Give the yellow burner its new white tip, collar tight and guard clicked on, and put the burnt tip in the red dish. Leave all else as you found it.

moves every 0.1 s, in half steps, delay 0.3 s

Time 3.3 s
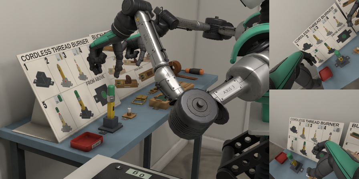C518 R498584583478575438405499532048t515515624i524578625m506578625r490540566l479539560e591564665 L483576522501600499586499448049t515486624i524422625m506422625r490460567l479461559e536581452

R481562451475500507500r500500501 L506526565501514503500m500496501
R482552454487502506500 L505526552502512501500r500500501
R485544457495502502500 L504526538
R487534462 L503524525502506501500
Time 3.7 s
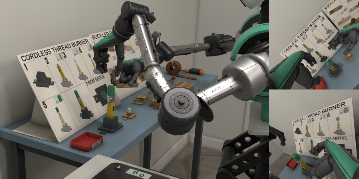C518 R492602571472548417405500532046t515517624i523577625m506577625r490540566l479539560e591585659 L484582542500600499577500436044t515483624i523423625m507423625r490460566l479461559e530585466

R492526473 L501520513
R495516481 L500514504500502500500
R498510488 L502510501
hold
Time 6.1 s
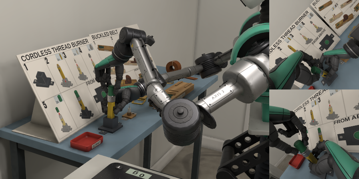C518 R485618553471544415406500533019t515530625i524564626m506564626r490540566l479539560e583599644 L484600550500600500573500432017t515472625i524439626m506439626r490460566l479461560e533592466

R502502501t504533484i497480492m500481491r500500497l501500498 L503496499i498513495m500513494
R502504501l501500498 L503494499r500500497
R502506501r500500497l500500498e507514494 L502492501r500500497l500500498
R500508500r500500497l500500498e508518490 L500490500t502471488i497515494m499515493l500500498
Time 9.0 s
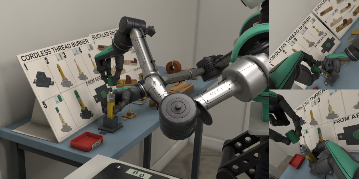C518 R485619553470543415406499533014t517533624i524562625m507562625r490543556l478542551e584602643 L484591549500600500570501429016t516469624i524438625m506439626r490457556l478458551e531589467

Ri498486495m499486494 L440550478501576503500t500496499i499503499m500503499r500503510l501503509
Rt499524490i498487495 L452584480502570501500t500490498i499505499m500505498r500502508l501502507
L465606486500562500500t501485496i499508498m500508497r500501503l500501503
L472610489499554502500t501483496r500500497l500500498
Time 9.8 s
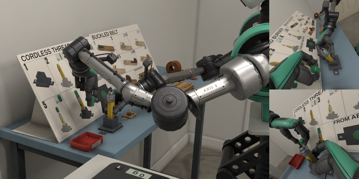C518 R485618553470544415406500533015t516532624i524562625m507562625r490543556l478542551e584601643 L466613542501600502483502402016t516469624i524438625m507438625r490460561l479461555e527588479

L500540500t500495499i499503499m500503499l500499498
L500522500t501493498r499499499
Lm500504498r499499500
hold
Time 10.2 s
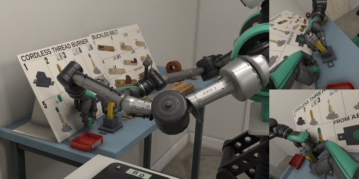C518 R485618553470544415406500533015t516533624i524562625m506562625r490543556l478542551e584601643 L466628542501600501477501403016t515470624i524438625m506438625r490459558l479460553e528592480

Rt499527489i498486495 Lt501491498i499504499r500499499
Lt501488497i499505498m500505498
Lt501490498i499504499
L500500500500502500500t500497500i500501500m500501500r500500501
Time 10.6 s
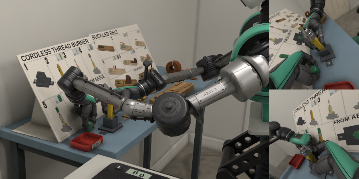C518 R485618553470544415406500533015t516533624i524562625m506562625r490543556l478542551e584601643 L466631542501600501477501403017t516470624i524438625m506439625r490458557l479459552e529592480

Rt499526490m500486494 L500500500500504500500t500501500i500499500m500499500
Lt500502500i500499500m500499500
L500500500500500500500t500502500i500498500m500498500
L500496500500498500500t500503500i500497500m500497500
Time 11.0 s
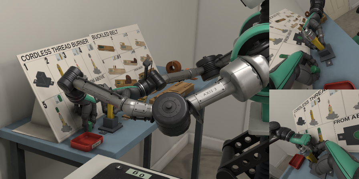C518 R485618553470544415406500533015t515533624i524562625m506562625r490543556l478542551e584601643 L466631542501600501477501403017t516470625i524437625m506438625r490458557l479459552e529592480

Rt499525490i498487495 L500488500t500506500i500494500m500493500r500501501l500501501
Rt499524490 L500472500t500507500i500492500m500491500r500500503l500501504
L500452500499502502500i500493500r500500504l500501503
L504428502497512501500r500500504
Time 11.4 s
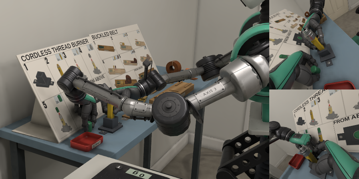C518 R485618553470544415406500533015t516532624i524562625m507562625r490543556l478542551e584601643 L466630542501600501477501403023t516473625i524435625m506435625r490458558l479459552e528592480

Rt499526489i498486495 L507410503497524501500r500500503l501502503
Rt500527489m498485493 L515394506498538499500
Rt500528488i498485495 L522388509498546499500r500500502
L535400514500550500500l500500502e475438529
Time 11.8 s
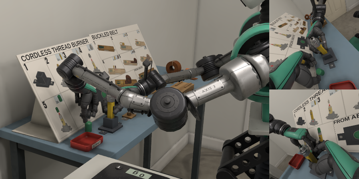C518 R485618553470544415406500533015t516532624i524562625m507562625r490543556l478542551e584601643 L466619542500600500471500404037t515479624i524427625m506427625r490458562l478460555e527589480

L548424520500550500500e482444512
L560460522498542499500r500501501e491464494
L565490526499534497500l500499501e497484486
Rt500527489 L552518521499524497500r500501501e503498482
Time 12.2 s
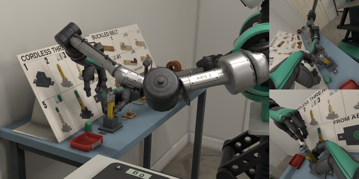C518 R485618553470544415406500533015t515532624i524562625m505562625r490543556l478542551e584601643 L472598545499600500442500418037t515479624i524427625m506427625r490458564l479462558e522578486

L532536513501516498500e502504486
L513544505501508498500e505508489
Rt499526490i498486495m500486494 L504544500501504498500
L500534500
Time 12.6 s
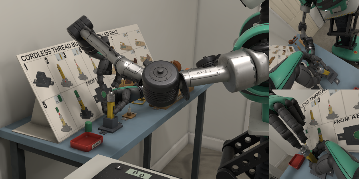C518 R485618553470544415406500533015t515532624i524562625m505562625r490543556l478542551e584602643 L483596549499600500426499433037t515479624i524427625m506427625r490459565l479461560e521573484

L500524500500502500500
Rt499525490i498487495 L500512500
Rt499524490
Rm499487494
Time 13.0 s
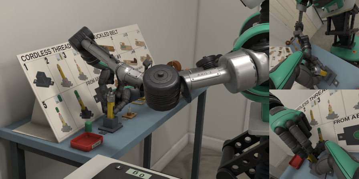C518 R485618553470544415406500533015t515532624i524562625m506562625r490543556l478542551e584601643 L484604549500600500424500435037t515479624i524427625m506427625r490460566l479461560e521575483

hold
Rt499526489i498486495m499486493
Rt499527489i498485495m500485493
Rt500528488 L502498501
hold
Rt499528488m498485493
L500500500
Rt499526490i498486495m498486494
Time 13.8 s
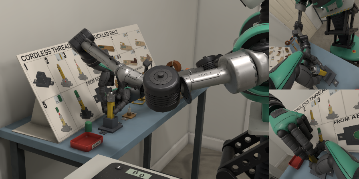C518 R485618553470544415406500533014t516532624i524562625m507561625r490543556l478542551e584601643 L484605549500600500423500436037t515479624i524427625m506427625r490460566l479461560e522576483

hold
Lt500494500i500506500m500506500
Rt499525490i497487495 L500500500500498500500t500488500i500511500m500511500
Rt498524490m499487494 L500500500500496500500t500497500i500504500m500503500
Rt498524491 L500500500500494500500t500488497i499505499m500505498r500500499l500500499
Rt499525490 L500500500500492500500t502476491i498511496m500511495r500500497l500500497
Rt499526489i498486495m499486493 L500500500501490498500t504462482i497519493m499519491l501500497
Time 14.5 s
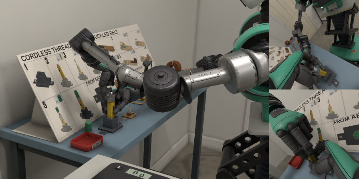C518 R485618553470544415406500533015t516532624i524562625m506561625r490543556l478542551e584601643 L484605550500600500424500435027t515474625i524432626m506432626r490460566l479461560e522576483

Rt499527489 L500498500501486498500t505462482i497520493m499519492r500500497
Ri498485495 L500498500500480500500r500500497l501499498
Rt500528488m499485493 L500498500499456502500l501499498
L500498500500416500500i498518493m499519491r500500497l500500498
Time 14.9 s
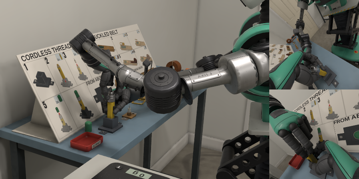C518 R485618553470544415406500533015t515532624i523562625m506561625r490543556l478542551e584601643 L484606549500600500427500431018t515469623i523436625m506436624r490460563l479461557e522576481

L500498500502388501500t508465483i498517494m499518492l500500498
Rt499527489 L500498500502376501500t510467485i497514495m500517492r500499497l500500498e544504403
L499498502502376501500t511469487m501516493l500499498
L501500503503380499500t509471488i497513495m500515494l500499498e528500451
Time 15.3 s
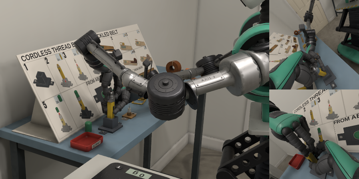C518 R484618553470544415406500533014t515532624i523562625m505561625r490543556l478542551e584601643 L484606549500600499454499411017t510468623i524437625m506435625r490460560l479460555e525579473

Rt499526490m500486494 L501500503503382499500t506472489m499514494r499499498e516514481
L501500503501382498500t505473489m500513494l500499499
L501500503500382500500i498513495m501512495r499499499l500499499
Rt499525490i498486495m500487494 L501500503500380500500r500499499e470506557
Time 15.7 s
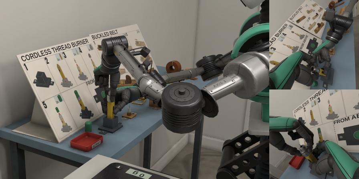C518 R484618553470544415406500533014t515532624i523562625m505561625r490543556l478542551e584601643 L484606549500600499538499407018t515469624i524436625m506436625r490459558l479459552e532579457

L500498504500376500500t504472488i497514495
L498498504498376499500t504471488m499513494
L500500506499384497500i497515495r500499500e459474596
L500500504497404497500t504470487e456408566
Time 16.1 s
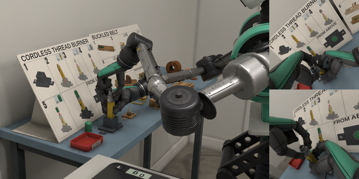C518 R484618553470544415406500533015t515532624i523562625m505561625r490543556l478542551e584601643 L484605549500600501594500466018t516469624i524436625m506437625r490458556l478458551e530582462

L499500502496420498500t505470487m501514494e462370547
L498500499497426497500t506469486i498516494m501515493e474374548
L498502499497410497500e486380568
L498502499497390497500e497388587
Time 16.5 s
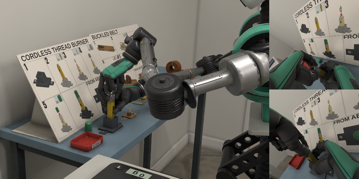C518 R484618553470544415406500533015t515532624i523562625m505561625r490543556l478542551e584601643 L484605550500600501590500544017t515468623i523436625m505436625r490457556l478458551e522576479

L498500499497378497500e506414591
L498500499499378497500t506468485i497516494m500516493e511444584
L498500499499414497500e510472556
L498498499499462497500
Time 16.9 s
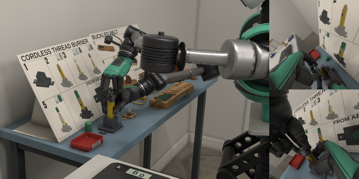C518 R485618553470544415406500533015t515532624i523562625m506562625r490543556l478542551e584601643 L484605550499600501546500589017t515469624i524436625m506436624r490457556l478458551e519551492

hold
L499500497
Lt504472489i497514495m499514494
L501498498t502488497i499506499m500506498
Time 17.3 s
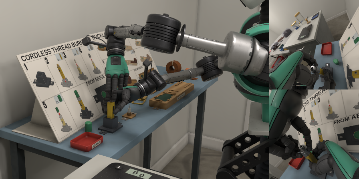C518 R484618553470544415406500533015t515532624i523562625m506561625r490543556l478542551e584602643 L484605550500600500488500599017t515468623i524436625m506436625r490457556l478458551e520544504

L501496498500502500500t500501500i500499500m500499500e504484502
L500496500500508500500
L500496500500516500500t500501500i500498500m500498500
L500498500500546500500t500501500i500498500m500498500
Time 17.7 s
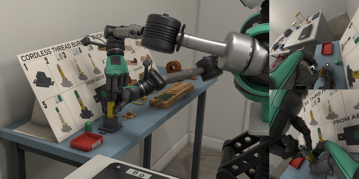C518 R484618553470544415406500533015t515532624i523562625m506561625r490543556l478542551e584601643 L484605550500600500488500599019t515470624i524436625m506436625r490457556l478458551e521543504

L501498498500584500500t500504500i500496500m500495500
L503498499500606500500t500506500i500495500m500495500r500500503l500501501e507468436
L503500499500612500500i500497500m500497500r500502506l501502505
L503500499500614500500t500502500r500504505l500502504e514472417
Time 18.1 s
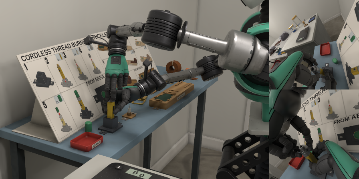C518 R484618553470544415406500533015t515532624i523562625m506561625r490543556l478542551e584601643 L484604550500600500504500600023t515472624i524433625m506433625r490457556l478458551e521540502

L501498498500614500500r500502505l501501506
L503498499500612500500r500499503
L501500498500612500500r500499503l501500504e526506398
L501500498501614498500r500500502l500500502
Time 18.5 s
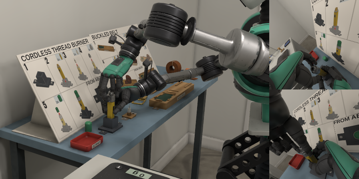C518 R484618553470544415406500533015t515532624i523562625m506561625r490543556l478542551e584602643 L484605550500600500573500568033t515477624i524429625m506429625r490459561l478460555e522535487

L501500498503612499500
L499500497503606499500r500501501e532526422
L496500498502596501500
L496498500504590502500
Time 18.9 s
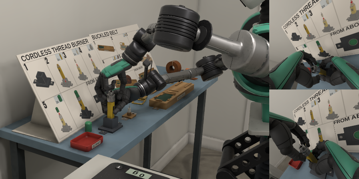C518 R485618553470544415406500533015t515532624i523562625m506561625r490543556l478542551e584601643 L484604550500600499600499493033t515477624i524429625m506429625r490459565l479461559e527535467

L498500499503586499500
L496498498503584499500
L496498500503586499500e488550502
L496500500501590498500e478564517
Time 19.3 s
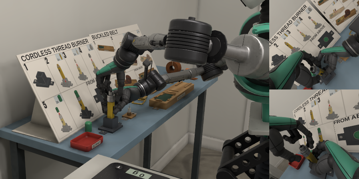C518 R485618553470544415406500533015t515532624i523562625m506561625r490543556l478542551e584601643 L485605550500600499571499429033t515477624i524429625m506429625r490460566l479461559e532541455

L496502498501594498500
L497500501501602498500
L499500502501610498500
L499500502499614497500
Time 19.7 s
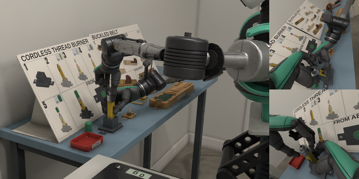C518 R485618553470544415406500533015t515532624i523562625m506561625r490543556l478542551e584601643 L484605549499600499516499401033t515477624i524429625m506429625r490460566l479461559e530550455

L499500502499602497500e466506600
L501498503501562498500
hold
hold
